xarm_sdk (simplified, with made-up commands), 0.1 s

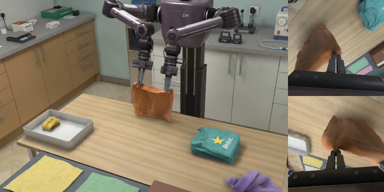R 517 -84 238, 43 0 -90, -38 91 -18, 4. L 513 76 225, 43 0 -90, 64 71 31, 3. Base. Camera 1857 704 985, -76 -44 -47, -47 88 -5
right.set_servo_cartesian([516.6, -84.0, 237.8, -168.4, 23.1, -152.8])
right.set_gripper_position(33)
left.set_servo_cartesian([513.4, 75.8, 225.0, 161.2, 17.7, 132.0])
left.set_gripper_position(26)
base.move(0.0, 0.0, 0.0)

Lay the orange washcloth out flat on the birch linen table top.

right.set_servo_cartesian([534.3, -84.3, 221.1, -168.9, 22.9, -153.5])
right.set_gripper_position(31)
left.set_servo_cartesian([530.3, 76.2, 210.3, 161.8, 17.2, 132.2])
left.set_gripper_position(31)
